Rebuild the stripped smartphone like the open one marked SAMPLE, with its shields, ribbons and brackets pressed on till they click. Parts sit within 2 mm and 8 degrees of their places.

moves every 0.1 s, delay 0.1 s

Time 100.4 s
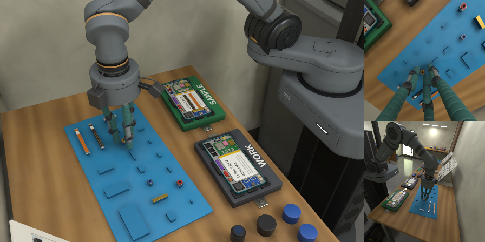C542 R466655402500600500549500413027e512552425

hold
hold
R500500500500500500489
hold
hold
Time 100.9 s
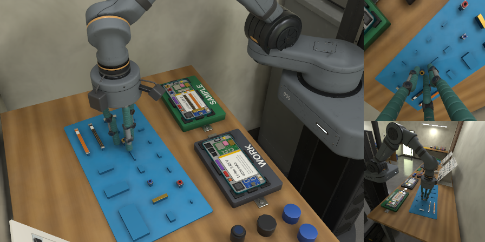C542 R466655401500600500549500413022e512552425

hold
R500498500
R500494500
R504490499
R511486498
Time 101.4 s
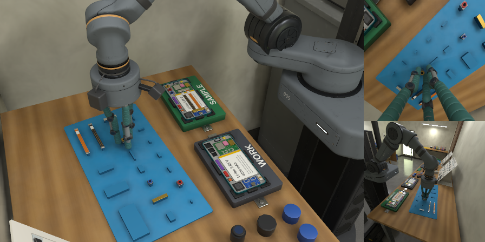C542 R466653401499600500549500413018e513551426

R522485497
R534486495500502500500
R544490493
R551495492500503499500
R556498492500503499500
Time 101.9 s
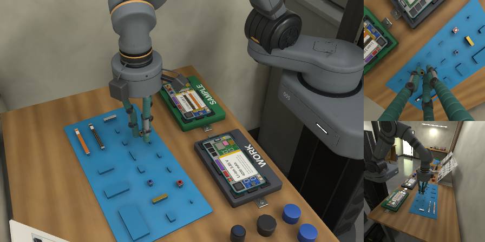C542 R483647399499600499547500412018e528542428

R559500491500503499500
R557502491500503498500
R551505492500502498500
R537508495500502499500e514499504
R523509497
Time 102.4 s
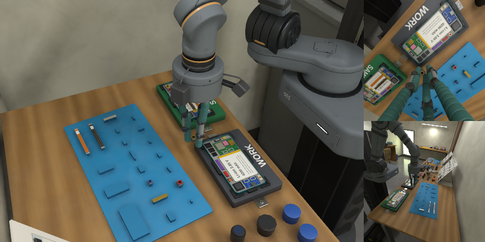C542 R510648395499600499543500410018e541537431

R511506499
R503503498
hold
R500500500500500499500
hold
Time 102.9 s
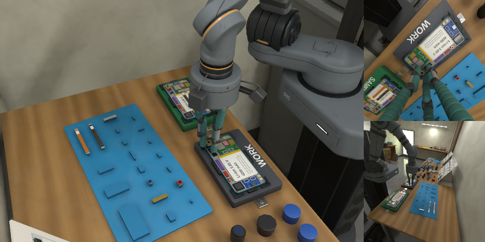C542 R517650395500600499542499409018e543538431

hold
R500503500
R500504500499500500500
R500503500
hold
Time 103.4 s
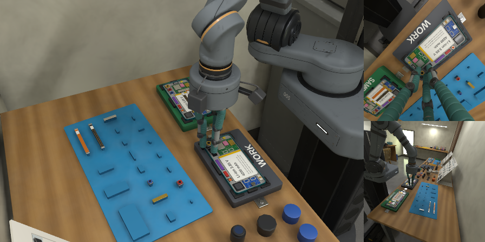C542 R517651395500600498541498409018e542538431

hold
hold
R500500500500500500504
hold
hold
hold
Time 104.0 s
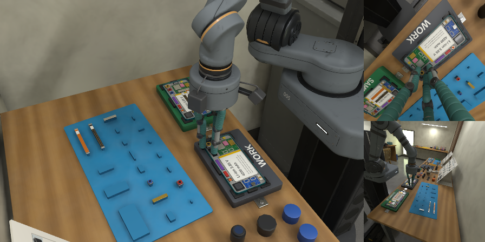C542 R517652395500600498541498409022e542538431

R500498500
R500495500
R497492496
R492492489500499500500
R485494478500498500503
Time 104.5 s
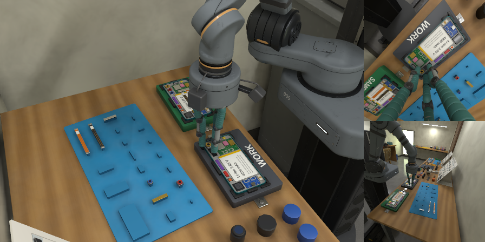C542 R516649393500600498542498409023e542538431

R478498468501497500503
R473502461501496501500
R472507458501495501500
R476511463500496501500
R482515474500497501500
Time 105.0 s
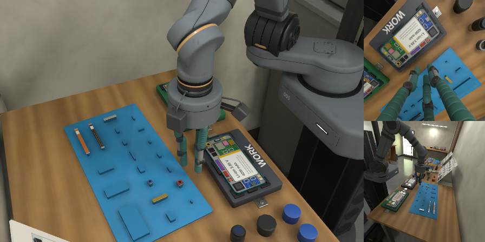C542 R504650375500600500548500412025e532544413

R490514486
R496510495
R500505499
R501502501
hold
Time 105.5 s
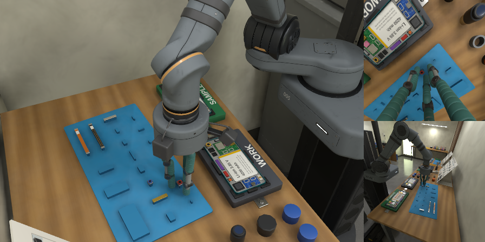C542 R500655369500600500549500413025e529547408

hold
hold
R500500500500500500488
hold
hold
hold
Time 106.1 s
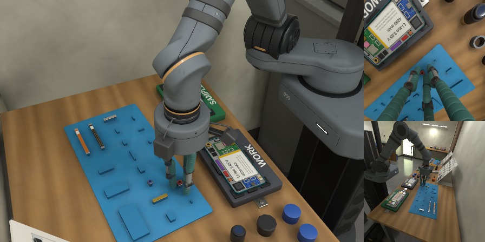C542 R500655369499600500549500413017e529547408

hold
hold
R500498500
R500494500
R502490503
R508486509500501500500
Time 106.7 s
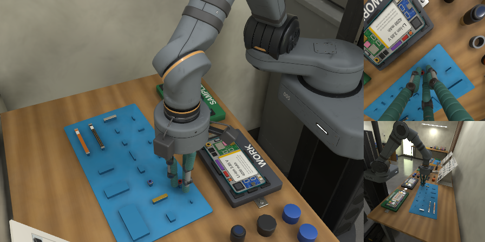C542 R500653369499600500549500413016e530546409

R516485518500502500500
R524486528500504500500
R529492534500504499500
R531500536501504499500
R528506531501504499500
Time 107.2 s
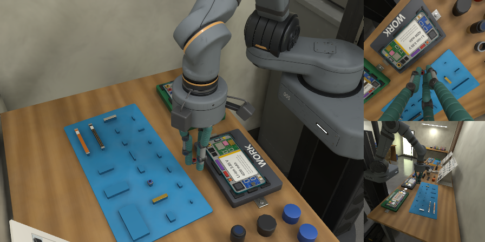C542 R511647383499600499545500411016e540539424

R519509521
R510507512501501499500
R504503505
hold
hold
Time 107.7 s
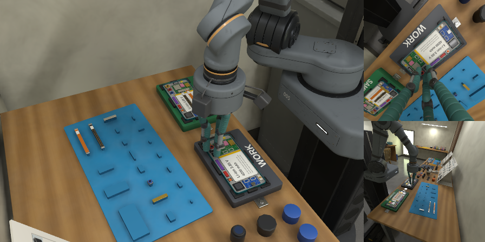C542 R518650391500600500542500409016e543537428

hold
R500503499
R500505500
R500504500
hold
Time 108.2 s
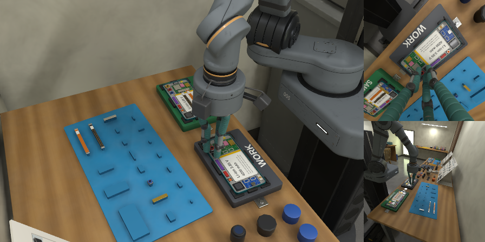C542 R518651391500600500542500409016e542538427

hold
R500500500499500500504
hold
R500500500500500500500
hold
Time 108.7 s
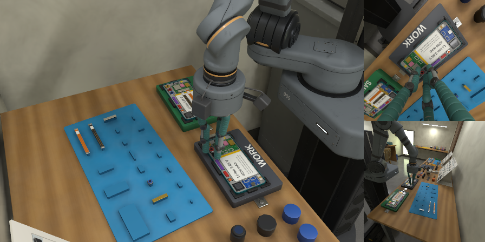C542 R518652391500600500542500409020e542538427

hold
R500496500
R499493499
R492492496
R485493492500499500503
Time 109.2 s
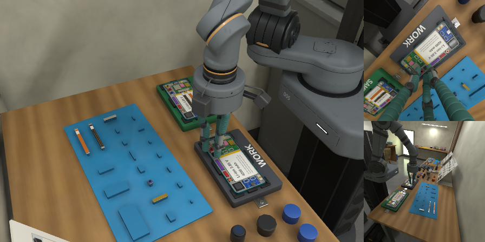C542 R517649390500600500542500409020e542537428

R474496485500498500503
R464498478500497500500
R456500474500497500500
R452502473500497501500
R453505473500497501500
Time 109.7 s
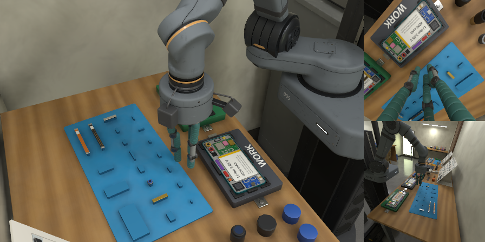C542 R498648379501600500546500411023e530543416

R458509475500497501500
R470513482
R482515490499498502500
R493512496499499502500
R498508499
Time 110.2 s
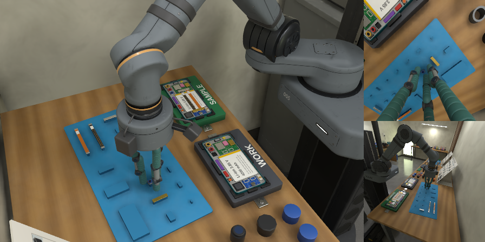C542 R484654370500600500549500413023e520551406

hold
hold
hold
R500500500500500500488
hold
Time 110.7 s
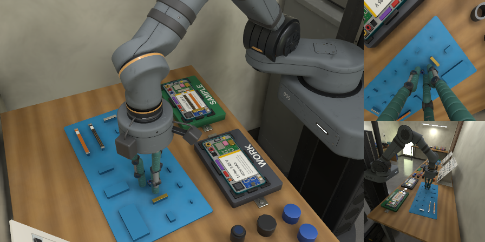C542 R484655370499600500549500413023e520551406

hold
hold
hold
hold
R500498500
R500495500
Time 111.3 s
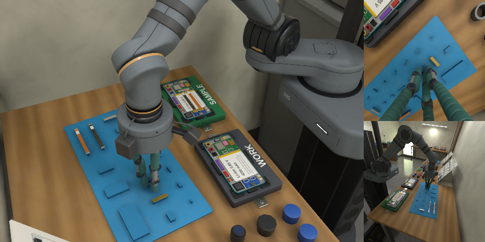C542 R484655370499600500549500413014e520551406

R504490502
R511486505
R522484510500502500500
R533486515500503500500e524485522
R542490520500503500500
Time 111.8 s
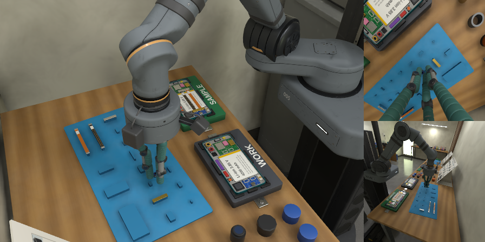C542 R490649373499600500548500412014e528545413

R548495524500503499500
R549500523501503499500
R547505522501503499500
R537508518500503499500
R524509512
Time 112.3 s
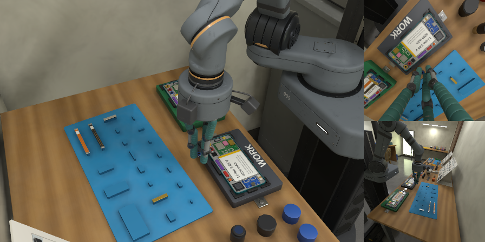C542 R515648385498600500543500410014e542538426

R512507506501501498500
hold
R501501500
R500500500500500500500
hold
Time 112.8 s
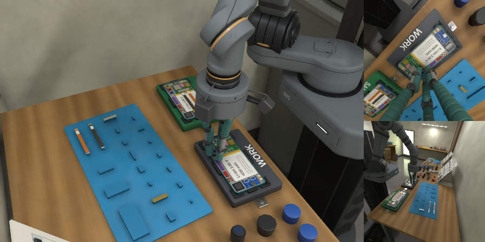C542 R520651388500600500542500409014e542538426

hold
R500502500
R500504500
hold
R500501500
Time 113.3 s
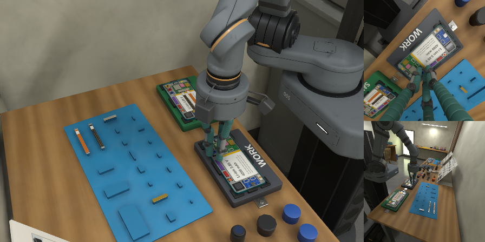C542 R520652388500600500542500409014e542538425

hold
hold
R500500500500500500504
hold
hold
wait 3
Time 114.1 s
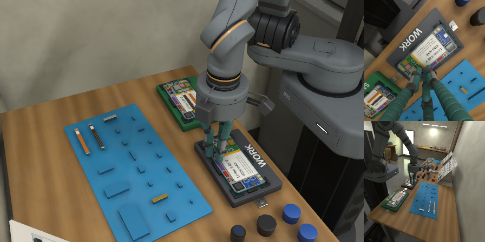C542 R520652388500600500542500409018e542538425

R500498500
R500494500
R497492500499502500500
R491492502500506500500
R482494506500511500505
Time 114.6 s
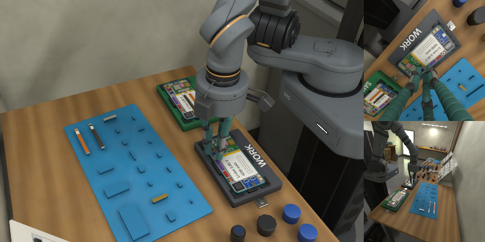C542 R518649388499600500538500408018e543537427

R472497509500517500500
R461500513500523500500
R453501514500528500500
R447500516500531500500
R442500518500534501500
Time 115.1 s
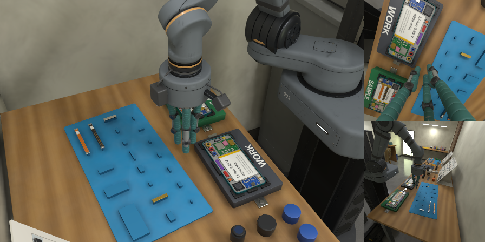C542 R496648395501600499494499400023e532541427

R438500519501537501500
R437500519501538501500
R436501519500538501500
R439501519500536502500
R447503517501531502500
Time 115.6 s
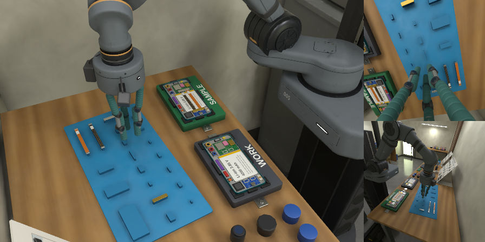C542 R462648405501600499431500428023e512550427

R458507512501525502500
R469512508500518501500
R482515504500510501500
R492514501500505502500
R498510499
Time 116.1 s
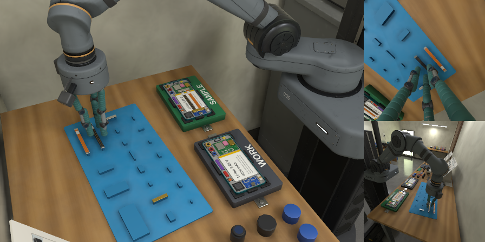C542 R448654409500600499413500451023e501559426

R500505499
R500502500
hold
hold
hold
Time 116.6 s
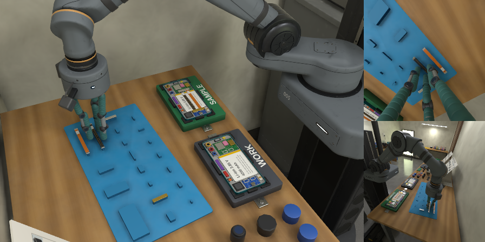C542 R448656409499600499413499451023e501559426

hold
R500500500500500500490
hold
hold
hold
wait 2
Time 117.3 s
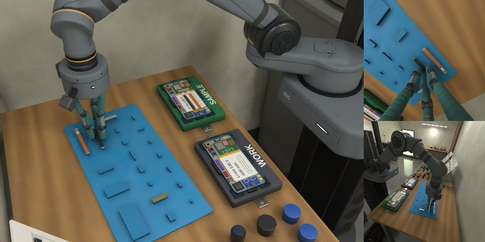C542 R448656409499600499413499451015e501559426

R500498500500500500497
R500494500
R503490499
R508486497e508494502
R517485494
